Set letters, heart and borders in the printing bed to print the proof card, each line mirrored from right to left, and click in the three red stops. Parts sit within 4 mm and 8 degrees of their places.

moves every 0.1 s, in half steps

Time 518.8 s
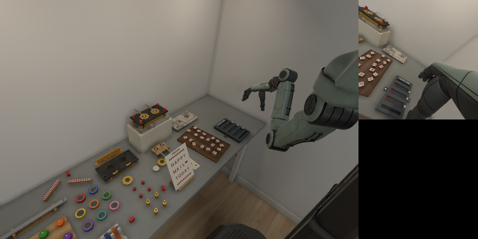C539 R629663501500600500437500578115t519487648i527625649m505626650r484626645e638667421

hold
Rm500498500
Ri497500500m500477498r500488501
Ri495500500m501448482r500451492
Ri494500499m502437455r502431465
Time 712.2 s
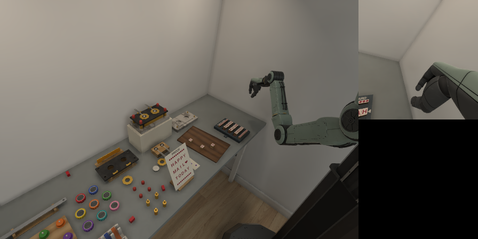C539 R641664538499598520495480598008t520537649i521576650m508553589r487548580e646657421

R562432508504532509500
R538458504501520504500
R514482501
R502498500500502500500
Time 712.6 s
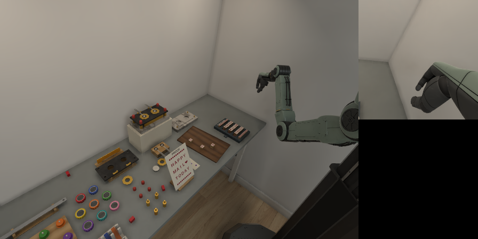C539 R647656538498598521508479597008t520537649i521576650m508553589r487548580e648654425

hold
R498500500
B504500504
B513500514
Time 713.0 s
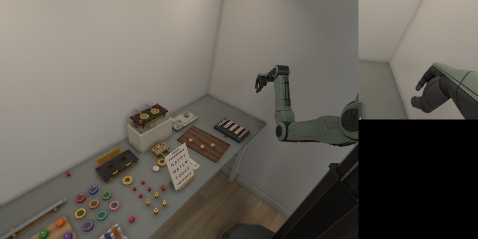C539 R643656538497598521507479598008t519537649i521576650m508553589r487548580e647654424

B524500523
B534500527
R488500499 B543500534
B550501543
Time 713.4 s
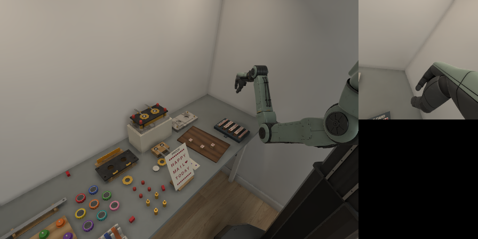C539 R610657534495598521496479598008t519537649i521576650m508553589r487548580e625654421

B554501550
R497498497 B555501552
B554501553
B551501552
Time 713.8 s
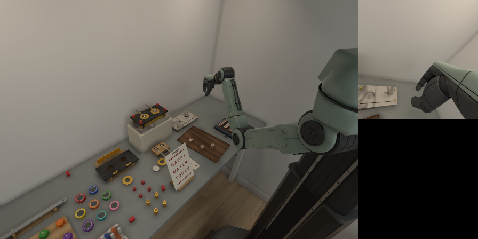C539 R549657517492598520478479595008t519537649i521576650m508553589r487548580e590654410

B545500547
B537500539
B527499530
B517499519
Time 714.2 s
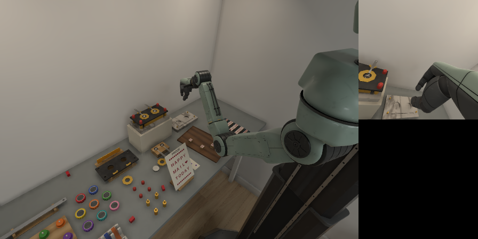C539 R517656502490598519468479592008t519537649i521576650m508553589r487548580e566654399

R509500504 B507499509
R509500504 B505499505
B512499506
B522499507
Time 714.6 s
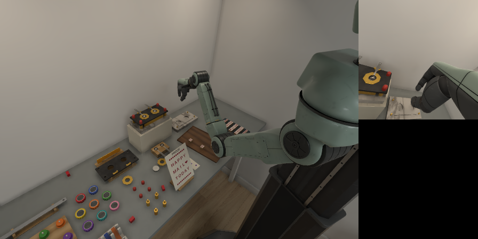C539 R513656500489598518467479592008t519537649i521576650m508553589r487548580e562654397

B531499508
B540499510
B546500512
B551500513
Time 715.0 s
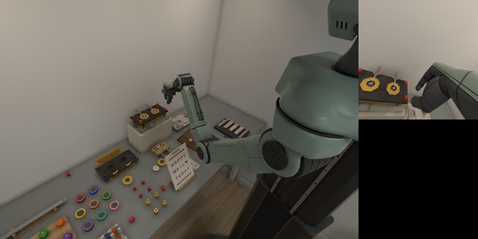C539 R491657489489598518464479591008t519537649i521576650m508553589r487548580e545654389

B555500512
B559500512
B561500514
B561500514
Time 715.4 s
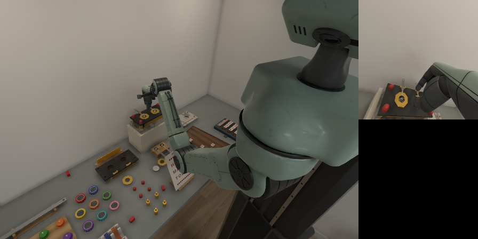C539 R466657476488598518461479590008t519537649i521576650m508553589r487548580e521654375

B559500513
B556500513
B553500513
B548500512
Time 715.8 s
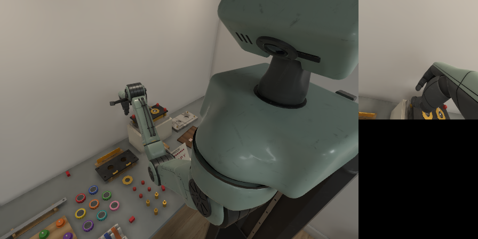C539 R436657458488598517458479588008t519537649i521576650m508553589r487548580e497654361

B541500510
B534500509
B526500507
B517500505
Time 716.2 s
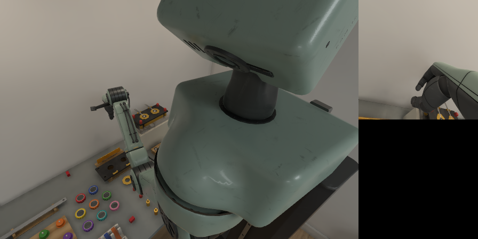C539 R421657448488598517456479587008t519537649i521576650m508553589r487548580e482654352

B508500503
hold
hold
hold
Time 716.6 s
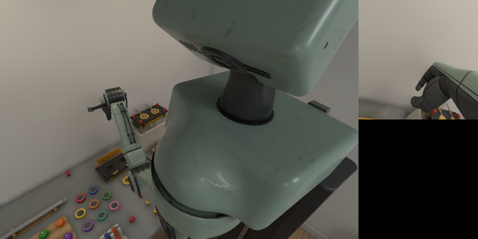C539 R419657447487598517455479587008t519537649i521576650m508553589r487548580e480654351

hold
hold
hold
hold
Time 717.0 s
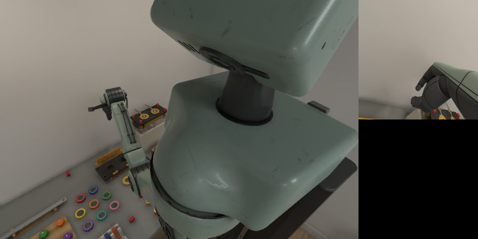C539 R420657448487598517456479587008t519537649i521576650m508553589r487548580e480654351

R489512492503490497500
R472526480504478493500
R454542467508466489500
R443552458511458486500
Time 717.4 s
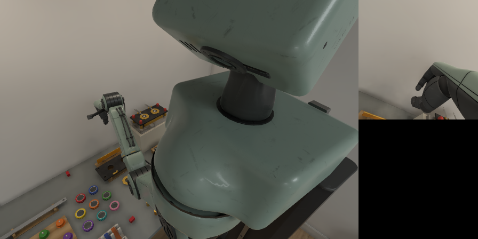C539 R412663443490598519438479576008t519537649i521576650m508553589r487548580e480655349

R437562453513452484500
R436564451515450484500
R436568448515448484500
R436566445517448486500
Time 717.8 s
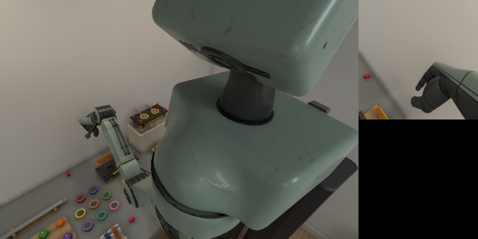C539 R398678432494596528412482544008t519537649i521576650m508553589r487548580e478659343

R436566445518448487500
R437570444517450489500
R437570441518450490500
R439570443521448490500
